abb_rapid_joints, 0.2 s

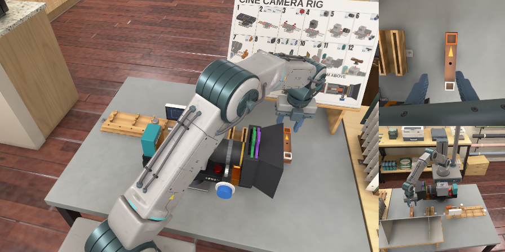R joints 35 43 0 72 4 63 -43, 581 -350 144, 6 3 -100, 10 -99 -2, 47. Torso joints 580. Base. Camera -112 -196 795, 68 18 -71, 23 -97 -2
MoveAbsJ [34.8,43.2,-0.5,72.0,4.2,63.1,-43.0], vmax, fine, tool0;
g_MoveTo 47.5;
Set_torso [579.9];
Set_base [0.0,0.0,0.0];

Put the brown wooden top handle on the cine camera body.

MoveAbsJ [33.4,48.7,-2.8,67.8,3.2,63.0,-38.3], vmax, fine, tool0;
